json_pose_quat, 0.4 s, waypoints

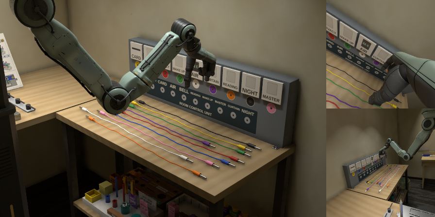R 693 -93 1027, 0 9 -100, 100 1 0, 62, tips 20 -1 149, 20 108 150, 8 52 90, -13 48 80. Camera -502 -1263 1620, 60 70 -39, 76 -66 0
{"arm": {"position": [0.693, -0.093, 1.027], "rotation": [0.032, -0.701, -0.712, -0.030], "gripper": 0.062, "thumb": [0.020, -0.001, 0.149], "index": [0.020, 0.108, 0.150], "middle": [0.008, 0.052, 0.090], "ring": [-0.013, 0.048, 0.080]}}

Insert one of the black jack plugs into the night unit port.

{"arm": {"position": [0.694, 0.011, 0.978], "rotation": [0.066, -0.693, -0.715, -0.066], "gripper": 0.040, "thumb": [0.020, 0.015, 0.142], "index": [0.021, 0.091, 0.133]}}
